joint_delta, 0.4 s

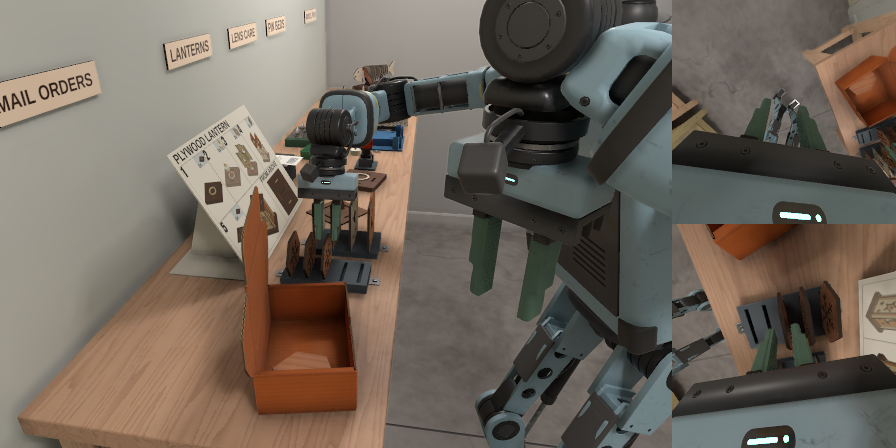R joints 86 44 -77 106 -100 82 -12, 470 -169 102, 6 21 -98, 95 -31 0, 21. L joints 109 68 -66 114 -76 115 -101, 379 362 317, -1 1 -100, 50 -87 -1, 36. Torso joints 486. Base. Camera 563 674 549, -12 -89 -45, -99 14 -1

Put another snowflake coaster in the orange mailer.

R481497491493476480496482
